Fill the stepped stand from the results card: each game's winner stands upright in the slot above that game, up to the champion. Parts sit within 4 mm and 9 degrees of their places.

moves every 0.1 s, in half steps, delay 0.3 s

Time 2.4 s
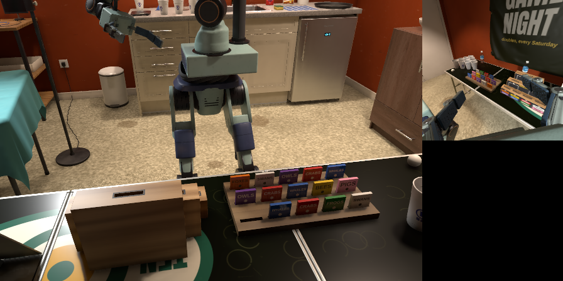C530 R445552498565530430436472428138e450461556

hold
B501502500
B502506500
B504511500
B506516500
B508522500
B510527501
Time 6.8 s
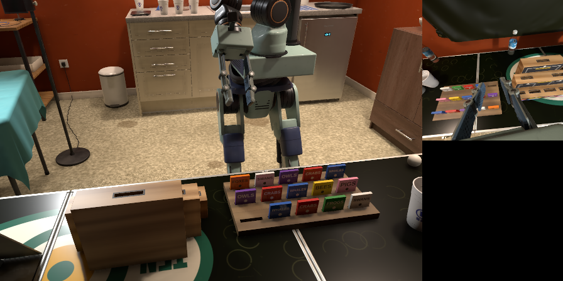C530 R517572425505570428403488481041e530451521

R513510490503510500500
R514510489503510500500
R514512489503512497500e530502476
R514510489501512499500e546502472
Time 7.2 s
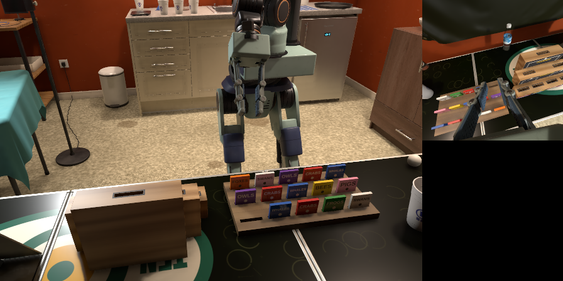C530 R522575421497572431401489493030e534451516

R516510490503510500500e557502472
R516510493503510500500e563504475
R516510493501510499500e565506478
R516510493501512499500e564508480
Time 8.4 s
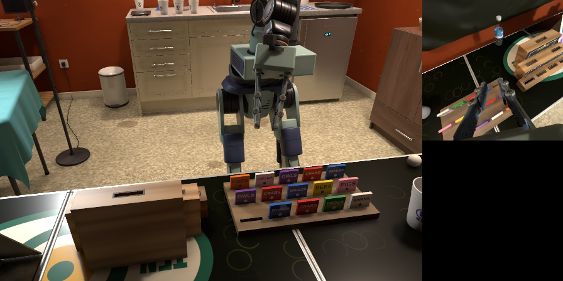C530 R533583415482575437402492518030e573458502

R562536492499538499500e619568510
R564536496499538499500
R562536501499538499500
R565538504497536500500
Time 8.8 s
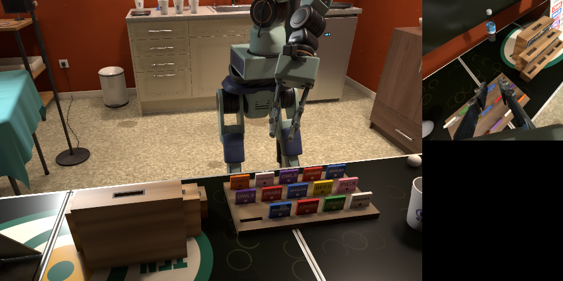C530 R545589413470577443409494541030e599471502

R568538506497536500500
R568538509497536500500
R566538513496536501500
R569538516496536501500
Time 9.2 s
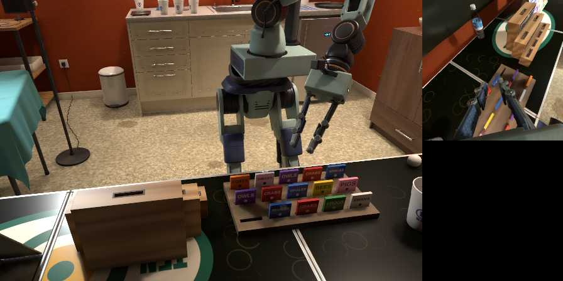C530 R559597413455576453424495564030e613483504

R571538518496538501500
R569538519496538501500e509538472
R570540523496536501500e506540469
R570538526494536503500e505544468
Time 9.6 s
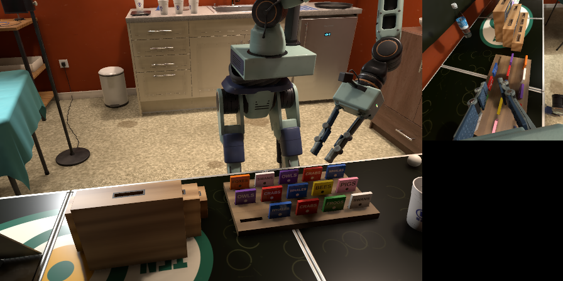C530 R574605416443575465444497583030e619492502

R568536526496534504500e503548466
R563534525497530503500e503550466
R548526520497524503500e497538472
R532518516499516501500e492524474
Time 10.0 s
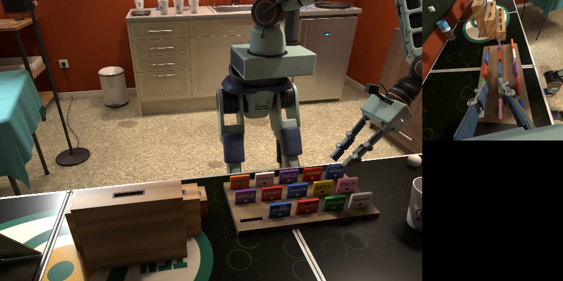C530 R589613422434572479469499595030e621502496

R517510509500508500500e493514482
hold
hold
R499500499500500500500
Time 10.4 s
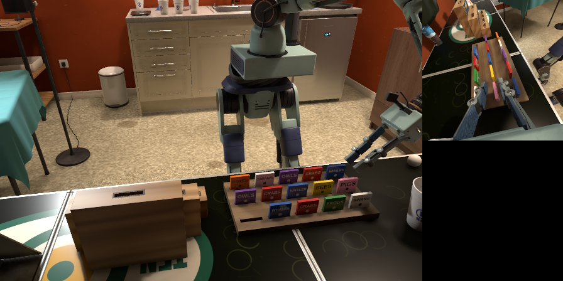C530 R599618426430570489485500599030e620509491

hold
hold
R493512499e494502491
R487528496499500499500e488508479
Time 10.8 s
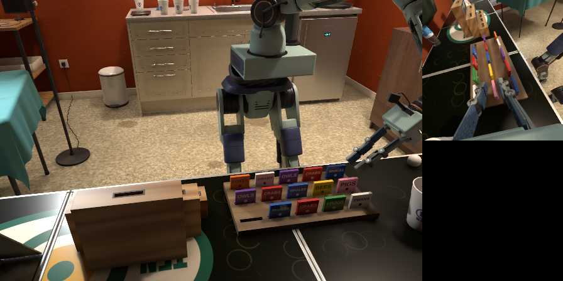C530 R599619426430570489485500599030e620509490

R486544494e485518473
R487552496e486528472
R493550496e485530470
R497544497e485524476
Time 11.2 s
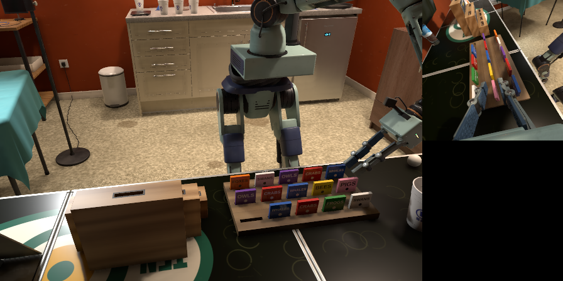C530 R597624425430570489485501599030e618511487

R499532499e487518481
R500522500e490512487
R500510500
hold
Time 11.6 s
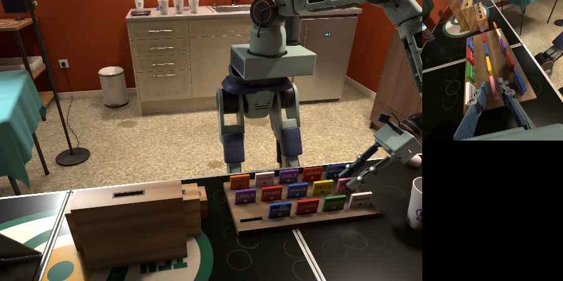C530 R596633424430570489485501599030e615517481

hold
R500500500501498499470
hold
R500500500500500500500
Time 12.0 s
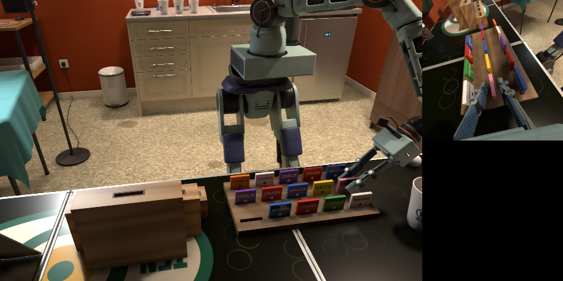C530 R596635424430570489485501599030e615518480

hold
hold
hold
hold
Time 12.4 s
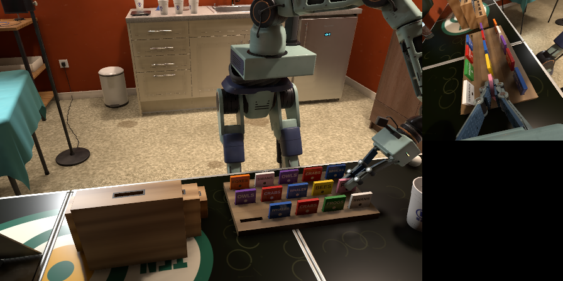C530 R596635424430571489485501599008e615518480

hold
R500482500e490482496
R500460500e482464493
R497436500e479446498
R489424500
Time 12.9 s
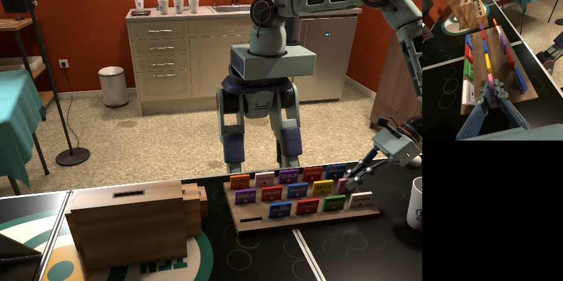C530 R596634424430571489485501599008e614517480

R465426495
R441438491
R415454488
R403470486
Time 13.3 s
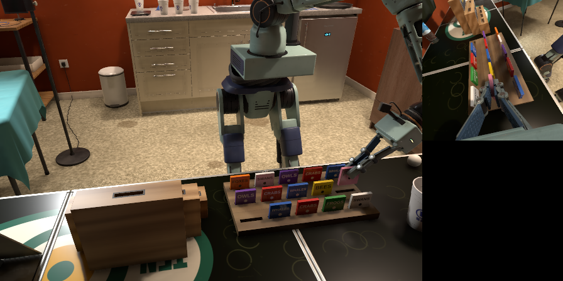C530 R594620424431571488484501599008e609503481

R394482486
R393488485
R394494486
R394496486
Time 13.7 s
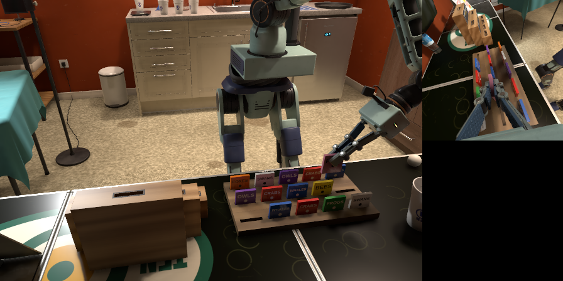C530 R575612421430571489485501599008e600493479

R394496486
R393496485
R391496486e465494484
R393496487e465496484
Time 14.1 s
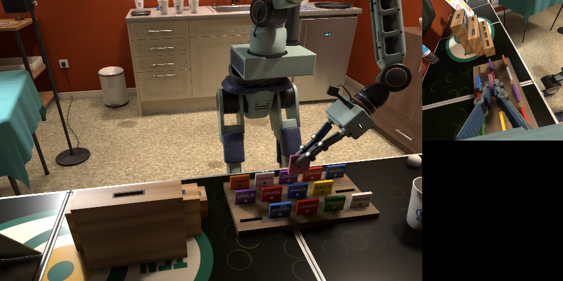C530 R551610418430571489485501599008e591489476

R394496486e459498481
R391496486501500501500e456502478
R394496486
R393496485
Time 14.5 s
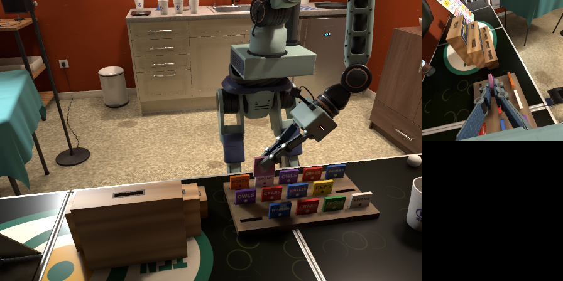C530 R528610415430571489485501599008e582488472

R393496485
R394496486
R393498485
R393496485
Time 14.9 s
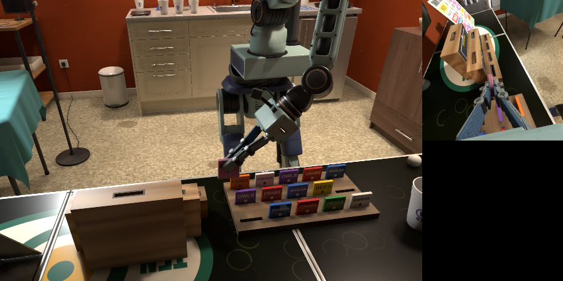C530 R504609412430570490485500599008e571489467

R394496486
R393496485
R393498485
R393496485
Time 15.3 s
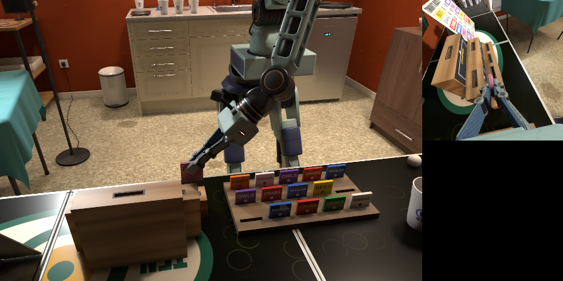C530 R481608409430570490485500599008e558492463

R393496485
R393496485
R394502486
R393504485
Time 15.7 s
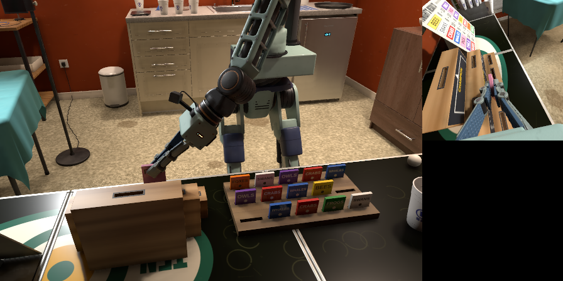C530 R457608405429570490485500599008e541496461

R398512485
R405518486
R431530489
R459534492
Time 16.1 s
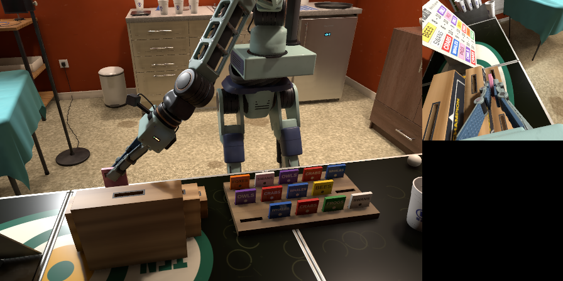C530 R434608402429570490485500599008e523503462

R483528494
R494516497
hold
hold
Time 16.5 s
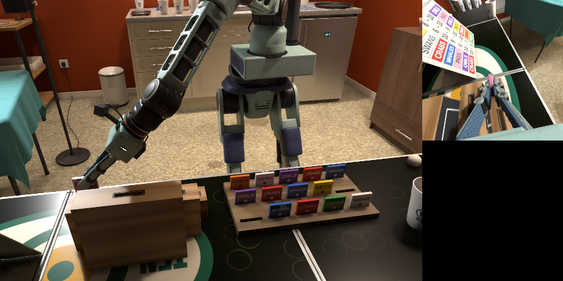C530 R421614401430570489485500599008e514513462

hold
R500502500
R497506500
R494510500499500499500
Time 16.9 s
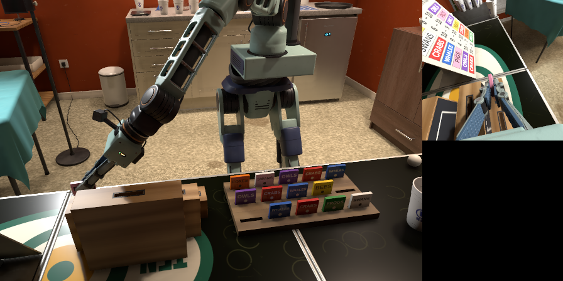C530 R420615400429570489485500599008e515513462

R496510501
R499510501
R501512499
R501512499
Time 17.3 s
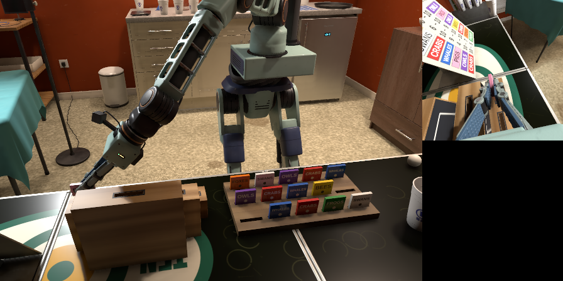C530 R420617400430570489485501599008e514514462

R500512500
R500510500
R500510500e507512493
R501512499e506512494
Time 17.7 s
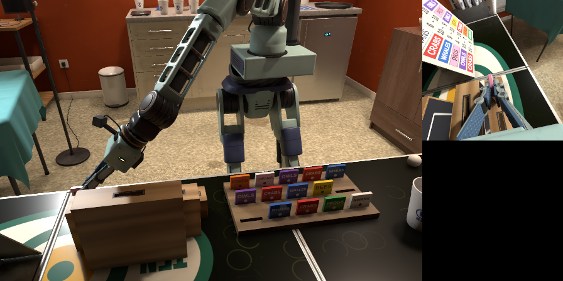C530 R420620400430570489485501599008e513517461

R500512500
R499512501
R500510500
R500510500
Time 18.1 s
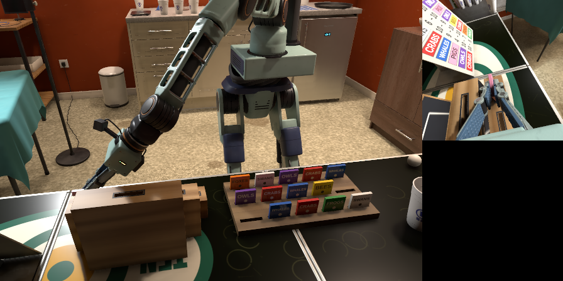C530 R420622400430570489485501599008e514519461

R500510500
hold
R500502500
hold
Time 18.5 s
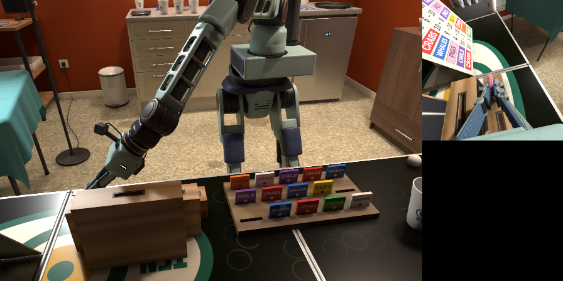C530 R420625400430570489485501599008e514521460

hold
R500500500500500500510
R500500500500500500507
hold
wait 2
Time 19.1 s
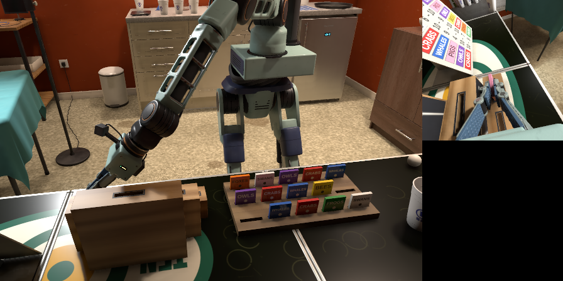C530 R420625400430570489485501599015e514521460

hold
R500482500
R500462503
R503438503
R510428504
R531432509
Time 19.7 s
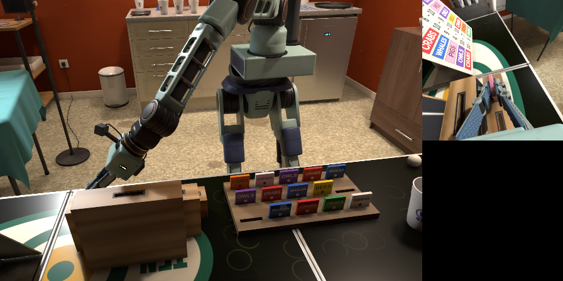C530 R420622400430570488485501599015e514518461

R555450516501502499515
R579468524
R596484529
R604498529e592462494
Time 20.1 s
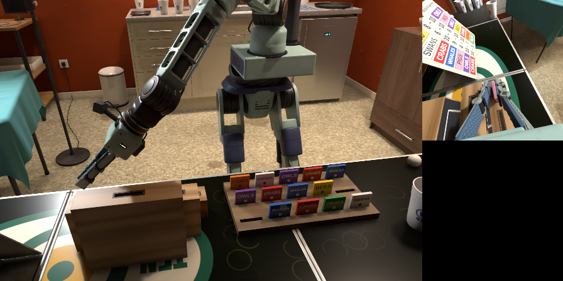C530 R424608402430570488484501599015e520503463

R606508528e595474494
R603514525e588484495
R606516522e583488500
R607516521501500499500e579490504
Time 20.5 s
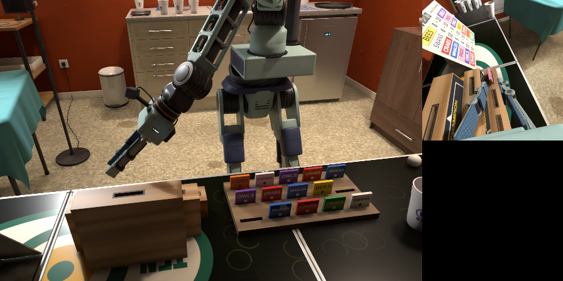C530 R445605408430571488485501599030e539494462

R606516520
R606516517
R606518514
R607518513
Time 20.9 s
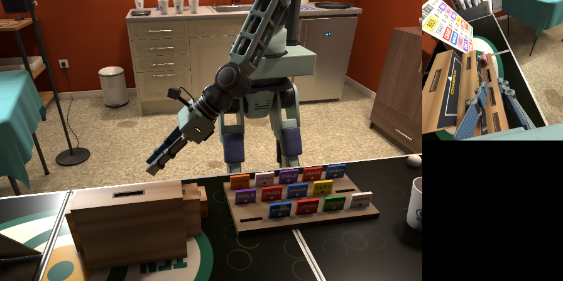C530 R468609413431571488484501599030e557492463

R606516511
R606516508
R606518508
R609518505
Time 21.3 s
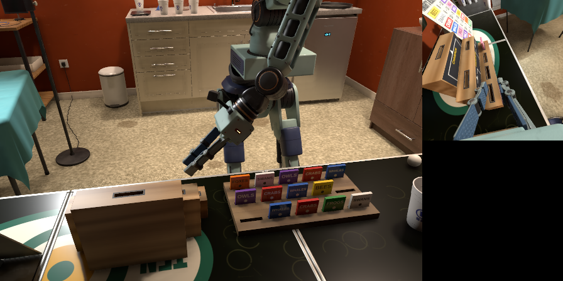C530 R491612416431571488484501599030e572491466

R605516504
R606518500
R603518497501500499500
R596520495
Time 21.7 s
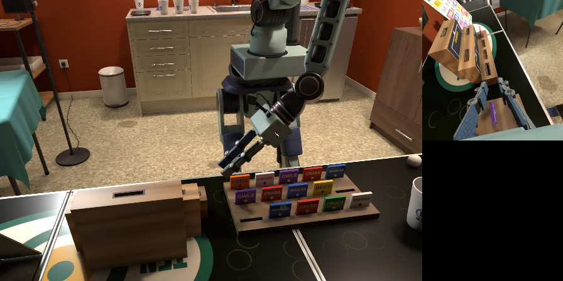C530 R515616417431571488485501599030e582492469

R583522497
R561522496
R538518496
R516510499
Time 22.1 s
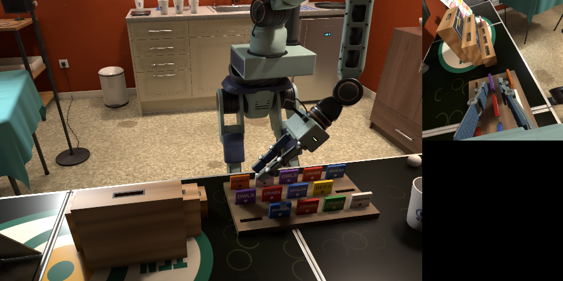C530 R536620417431571489485500599030e590496471

R506504500
R500500500499500499500
hold
hold
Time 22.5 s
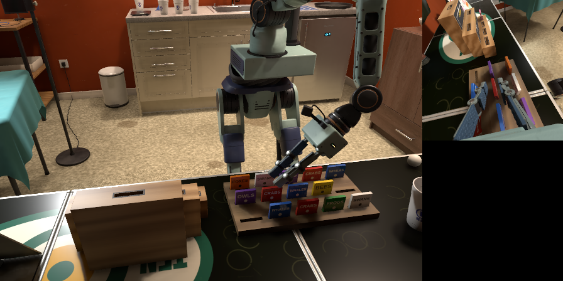C530 R543623417431571489485500599030e592498470

R493518499
R486538497e507534487
R484548496
R490544498
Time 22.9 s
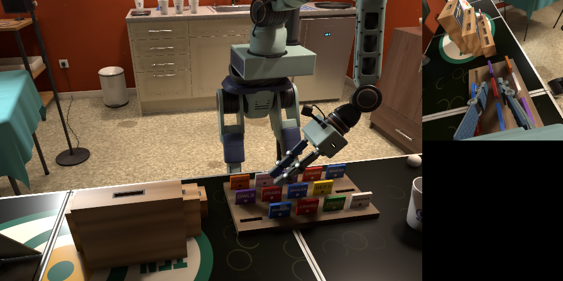C530 R543623417431572489485501599030e592499470

R494532500
R497520500
R500510500
hold
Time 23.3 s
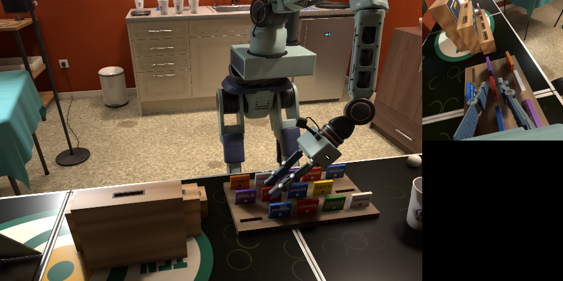C530 R541633416431572489485501599030e593507467

hold
R500498500500500500470
hold
R500500500
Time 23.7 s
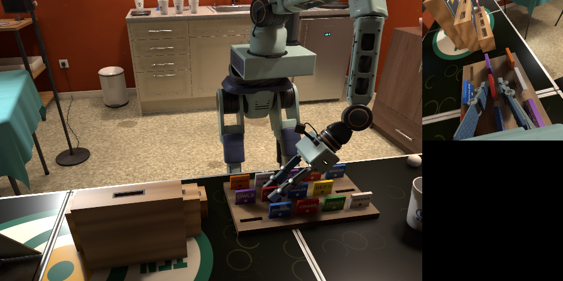C530 R540635416431572489485501599030e593508467

hold
hold
hold
hold
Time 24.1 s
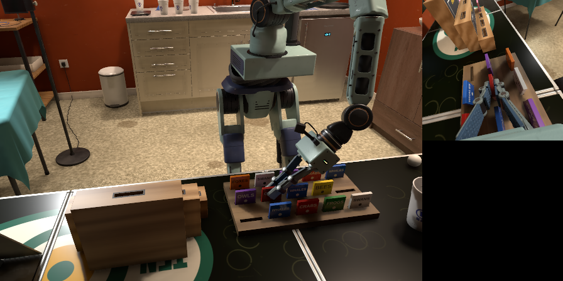C530 R540634416431572489485501599008e593508467

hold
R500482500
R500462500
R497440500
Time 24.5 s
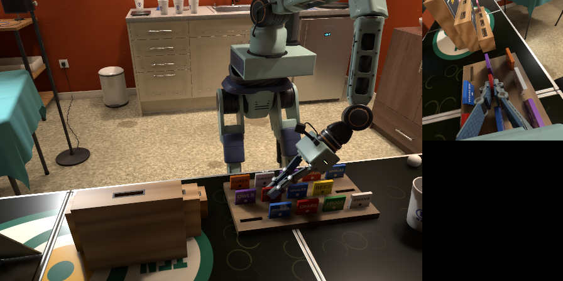C530 R540634416431572489485501599008e593508467

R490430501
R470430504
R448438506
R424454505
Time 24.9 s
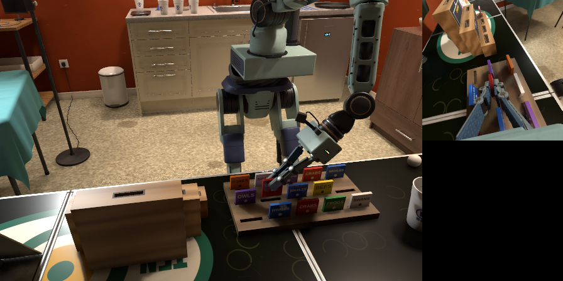C530 R540623416431572488484501599009e591498470

R407468505
R398482504
R394488503
R395494499
